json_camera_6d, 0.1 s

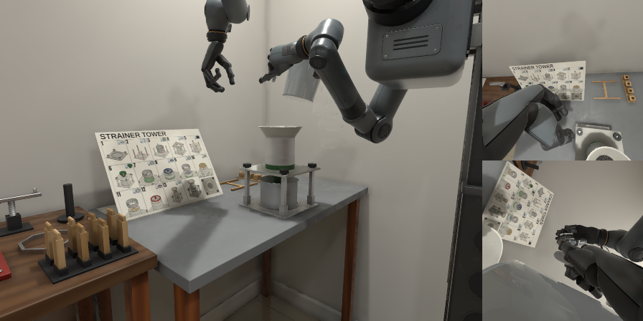R 118 -286 922, -3 20 98, -99 -14 0, 0, tips 67 96 78, 25 45 63, 6 44 53, -14 42 48. L -52 -258 943, 54 81 22, 83 -48 -28, 26, tips 17 -25 123, 25 -67 125, 6 -68 124, -13 -40 66. Base. Camera 312, 0 -99 -15
{"right": {"position": [0.118, -0.286, 0.922], "rotation": [-0.138, 0.969, -0.203, -0.990, -0.141, 0.000], "gripper": 0.000, "thumb": [0.067, 0.096, 0.078], "index": [0.025, 0.045, 0.063], "middle": [0.006, 0.044, 0.053], "ring": [-0.014, 0.042, 0.048]}, "left": {"position": [-0.052, -0.258, 0.943], "rotation": [0.124, -0.338, 0.933, 0.831, -0.478, -0.284], "gripper": 0.026, "thumb": [0.017, -0.025, 0.123], "index": [0.025, -0.067, 0.125], "middle": [0.006, -0.068, 0.124], "ring": [-0.013, -0.040, 0.066]}, "base": [0.000, 0.000, 0.000]}

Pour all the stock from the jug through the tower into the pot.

{"right": {"position": [0.088, -0.274, 0.882], "rotation": [-0.098, 0.967, -0.235, -0.983, -0.130, -0.127], "gripper": 0.000, "thumb": [0.066, 0.095, 0.079], "index": [0.025, 0.046, 0.059], "middle": [0.006, 0.047, 0.052], "ring": [-0.014, 0.044, 0.047]}, "left": {"position": [-0.052, -0.258, 0.942], "rotation": [0.124, -0.339, 0.933, 0.831, -0.478, -0.284], "gripper": 0.026, "thumb": [0.017, -0.025, 0.123], "index": [0.026, -0.068, 0.125], "middle": [0.006, -0.068, 0.125], "ring": [-0.013, -0.040, 0.066]}, "base": [0.000, 0.000, 0.000]}
